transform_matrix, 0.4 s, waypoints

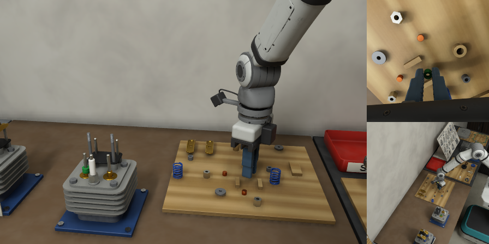R 566 230 39, 1 0 -100, 90 -43 0, 13. Base. Camera -137 285 450, 91 12 -40, 13 -99 0
matrix: 0.426 0.905 0.006 0.566 0.905 -0.426 0.001 0.230 0.003 0.005 -1.000 0.039; gripper: 0.013
base: 0.000 0.000 0.000

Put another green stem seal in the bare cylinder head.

matrix: 0.736 0.677 0.000 0.522 0.677 -0.736 -0.005 0.307 -0.003 0.003 -1.000 0.127; gripper: 0.012
